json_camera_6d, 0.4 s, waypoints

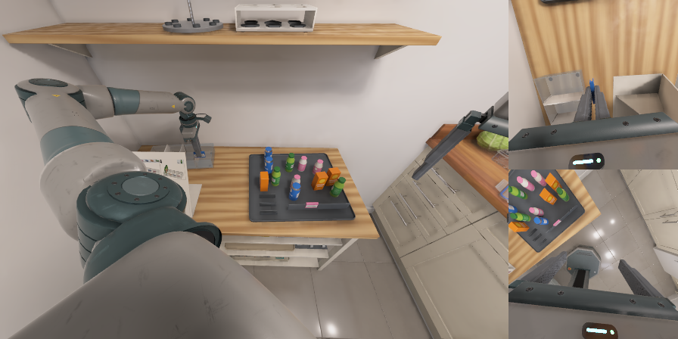R 389 43 315, 0 68 73, 71 52 -48, 128. L -276 -81 849, 0 69 73, 7 73 -69, 8. Base. Head 45 47. Camera 716, 0 -68 -73
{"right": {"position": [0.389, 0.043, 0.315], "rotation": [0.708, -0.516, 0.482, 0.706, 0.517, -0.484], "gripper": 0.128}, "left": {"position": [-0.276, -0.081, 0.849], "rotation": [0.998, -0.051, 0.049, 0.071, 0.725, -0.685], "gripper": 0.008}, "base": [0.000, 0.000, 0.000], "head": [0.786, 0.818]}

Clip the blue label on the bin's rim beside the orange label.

{"right": {"position": [0.389, 0.043, 0.314], "rotation": [0.708, -0.517, 0.481, 0.706, 0.518, -0.483], "gripper": 0.128}, "left": {"position": [-0.372, -0.082, 0.894], "rotation": [0.997, -0.055, 0.060, 0.081, 0.730, -0.679], "gripper": 0.000}, "base": [0.000, 0.000, 0.000], "head": [0.783, 0.817]}
